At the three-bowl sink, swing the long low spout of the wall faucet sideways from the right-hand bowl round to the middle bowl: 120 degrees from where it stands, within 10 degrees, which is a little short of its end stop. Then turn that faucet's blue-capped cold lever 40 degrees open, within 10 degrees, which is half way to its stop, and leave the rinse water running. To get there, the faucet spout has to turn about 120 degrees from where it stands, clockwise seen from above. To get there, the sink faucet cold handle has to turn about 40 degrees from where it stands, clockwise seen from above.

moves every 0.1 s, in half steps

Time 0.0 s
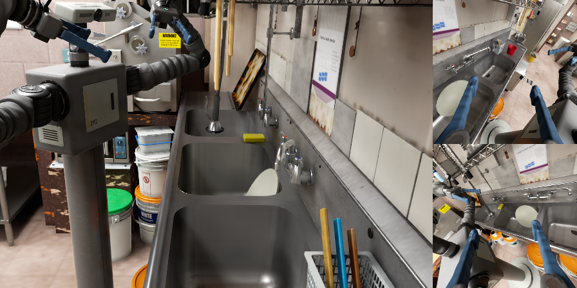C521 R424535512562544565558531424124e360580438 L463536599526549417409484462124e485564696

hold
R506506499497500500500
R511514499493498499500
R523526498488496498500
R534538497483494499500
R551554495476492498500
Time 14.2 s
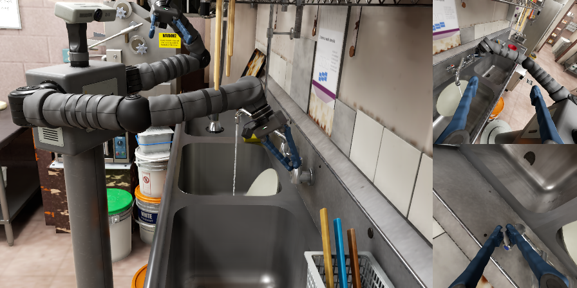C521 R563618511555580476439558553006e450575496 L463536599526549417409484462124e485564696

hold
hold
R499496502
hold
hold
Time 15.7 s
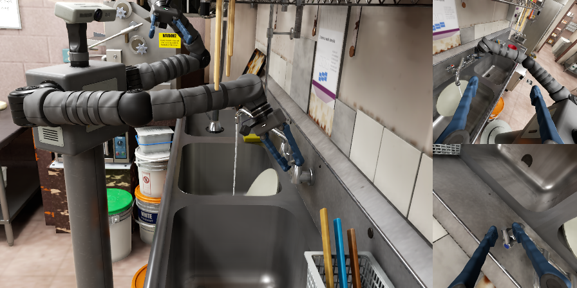C521 R562617512554580473442558556036e451572497 L463536600526549417409484462124e485564696

R467452515500500500534
R457434521
R447424527502500501540
R447422527502500501540
R453430523502500501540
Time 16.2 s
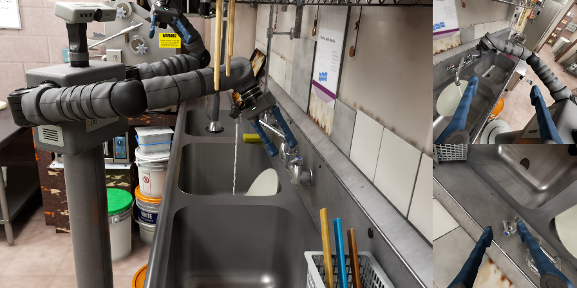C521 R554604516554580473442559557073e447564492 L463536600526549417409484462124e485565696

R465450518500500500540
R477466512499500502538
R486482507
hold
hold
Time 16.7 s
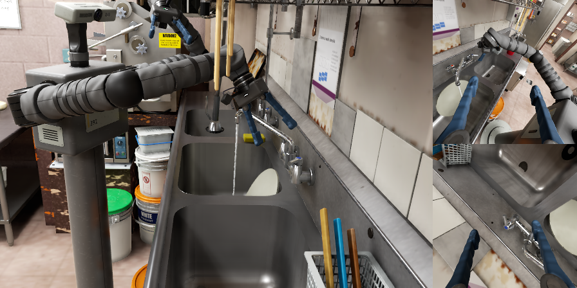C521 R549597519553580473442558556124e445558491 L463536600526549417409484462124e485565696

hold
hold
hold
hold
hold
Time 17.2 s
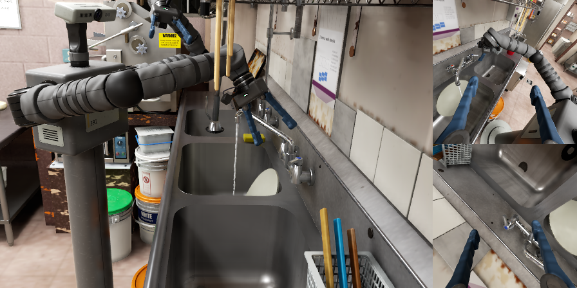C521 R549597518553580473442558556124e445558491 L463536600526549417409484462124e485564696

hold
hold
hold
hold
hold
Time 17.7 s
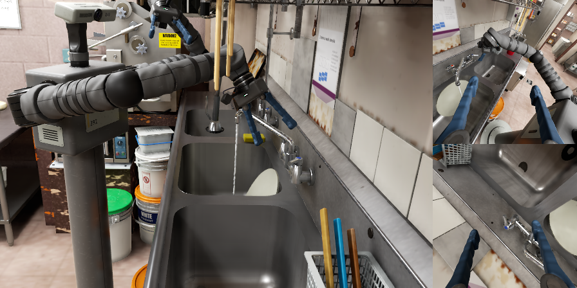C521 R549597519553580473442558556124e445558491 L463536600526549417409484462124e485564696

hold
hold
hold
hold
hold
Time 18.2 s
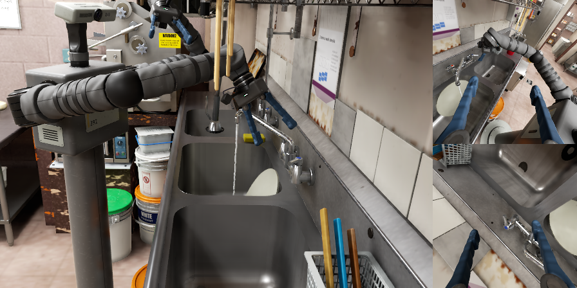C521 R549597519553580473442558556124e445558491 L463536600526549417409484462124e485564696

done
